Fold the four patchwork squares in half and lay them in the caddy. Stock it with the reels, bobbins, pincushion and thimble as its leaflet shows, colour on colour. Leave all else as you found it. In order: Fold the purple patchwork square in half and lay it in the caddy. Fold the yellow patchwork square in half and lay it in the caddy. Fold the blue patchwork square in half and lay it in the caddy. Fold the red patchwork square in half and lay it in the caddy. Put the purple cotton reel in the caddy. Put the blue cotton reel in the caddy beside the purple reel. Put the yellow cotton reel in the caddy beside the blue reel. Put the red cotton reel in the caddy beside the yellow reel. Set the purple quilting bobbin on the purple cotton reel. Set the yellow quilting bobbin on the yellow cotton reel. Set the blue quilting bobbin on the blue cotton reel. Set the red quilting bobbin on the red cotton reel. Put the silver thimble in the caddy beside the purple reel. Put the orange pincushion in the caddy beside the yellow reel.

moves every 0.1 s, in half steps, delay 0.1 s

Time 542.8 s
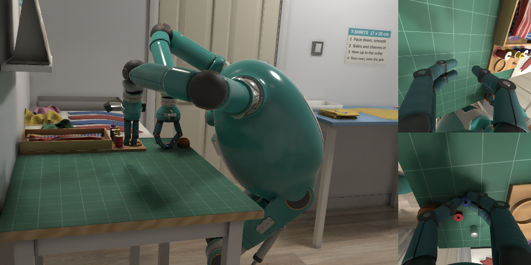C513 R481595631500600500404500471011t500485645i512512646m488515647e466496692 L453578577487592538470460587026t500522645i512479646m488479646e512527501

R500492500
R500484500
R500472500
R500464500e513478514
R495460502500498500500e514478516
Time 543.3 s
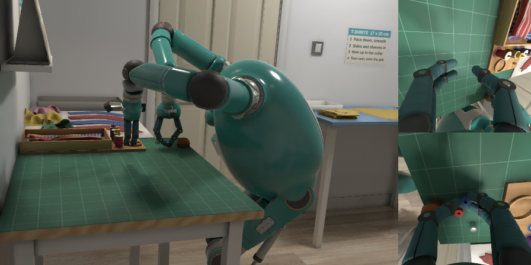C513 R481590631500600500404500471011t500485645i512512646m488514647e468493694 L453578577487592538470460587026t500522645i512479646m488479646e512527501

R486456502500494500500e511484522
R475456505500490500500e507490526
R465460507500486500500e505494530
R461466506500484500500
R460472508500482500500
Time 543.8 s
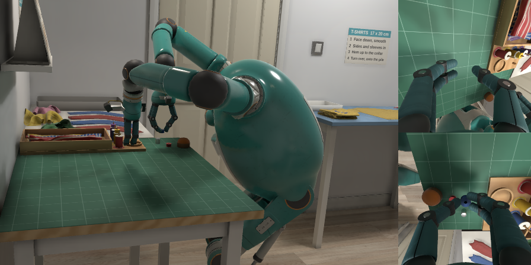C513 R473578632500600500408500461011t500485645i512512646m488514647e470491701 L453578577487592538470460587026t500522645i512479646m488479646e512527501

R458476507500482500500
R457480509500484500500
R455482508500484500500
R452484509500482500500
R451486508502480501500
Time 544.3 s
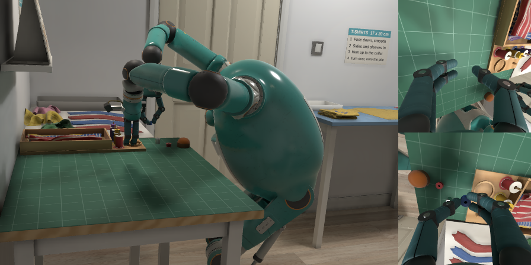C513 R462573634500600499415500448011t500485645i512512646m488514647e469493706 L453578577487592538470460587026t500522645i512479646m488479646e512527501

R448488509502480501500e497506505
R450490510500482500500
R450492510499484502500
R448494509499484502500
R448498509500486500500
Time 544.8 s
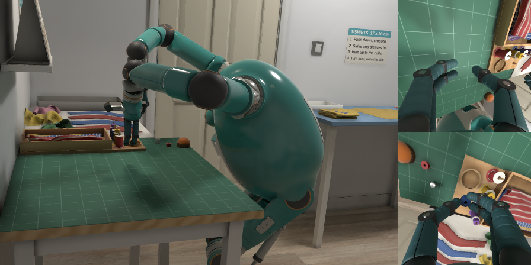C513 R446570637500600499426500433011t500485645i512512646m488514647e467498708 L453578577487592538470460587026t500522645i512479646m488479646e512527501

R451500508500488500500
R452502509500488500500
R455504508502490501500e495508493
R461506506501494503500
R471504503499496502500
